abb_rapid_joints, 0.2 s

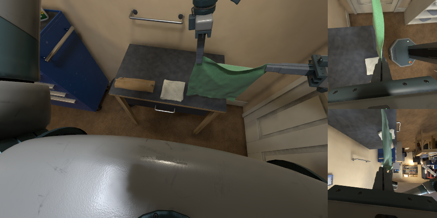R joints 80 85 -95 104 164 -53 94, 524 -355 1102, 26 92 -31, -94 31 15, 2. L joints 121 6 -122 96 135 -56 -22, 528 -78 1099, -14 -17 -97, -99 0 14, 2. Torso joints 770. Base. Camera 115 6 1472, 41 7 -91, 15 -99 0
T_ROB_R: MoveAbsJ [80.2,85.3,-95.3,103.8,163.7,-53.0,93.8], vmax, fine, tool0;
T_ROB_R: g_MoveTo 1.8;
T_ROB_L: MoveAbsJ [121.2,5.9,-121.8,96.2,134.5,-55.9,-22.2], vmax, fine, tool0;
T_ROB_L: g_MoveTo 2.0;
Set_torso [770.4];
Set_base [0.0,0.0,0.0];

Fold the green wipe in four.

T_ROB_R: MoveAbsJ [70.1,86.9,-86.8,104.3,163.7,-55.1,96.6], vmax, fine, tool0;
T_ROB_R: g_MoveTo 0.0;
T_ROB_L: MoveAbsJ [117.6,6.7,-119.4,96.1,135.4,-58.5,-21.6], vmax, fine, tool0;
T_ROB_L: g_MoveTo 0.0;
